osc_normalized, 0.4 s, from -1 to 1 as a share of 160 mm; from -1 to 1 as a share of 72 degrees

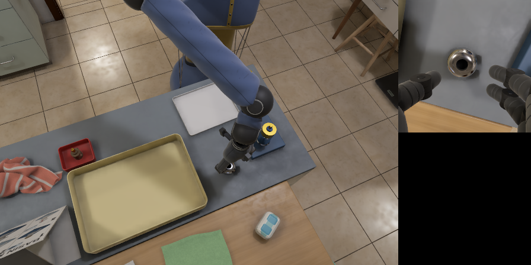R 902 14 883, 0 1 -100, -61 79 1, 68, tips 0 -46 176, 15 44 178, -15 45 178. Camera 1245 -154 1872, -42 4 -90, 2 100 4

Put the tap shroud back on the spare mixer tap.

[0.007, -0.015, -0.056, 0.001, 0.004, 0.027, 0.10, 0.000, 0.000, 0.000, 0.000, 0.000, 0.000, 0.000, 0.000, 0.000]
